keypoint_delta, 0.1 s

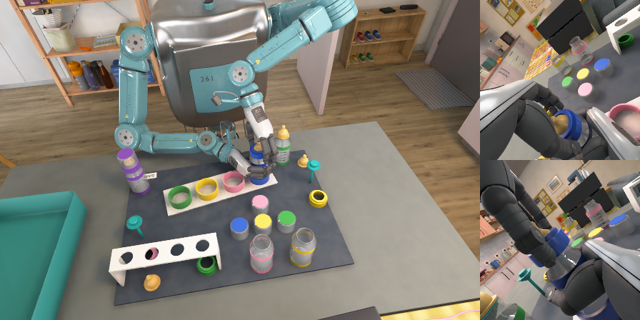R 69 665 611, 99 16 6, 6 0 -100, 3, tips 17 28 121, 22 51 120, 5 43 121. L 28 599 608, -1 100 0, -53 0 85, 61, tips 15 -9 124, 21 -84 126, 4 -85 125. Base. Camera 734, -3 72 69, 100 5 0

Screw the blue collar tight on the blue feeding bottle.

R500500500501500495500500504t504533487i497486494m501494497 L500501501497500491507500509t500500500i501499500m500499500
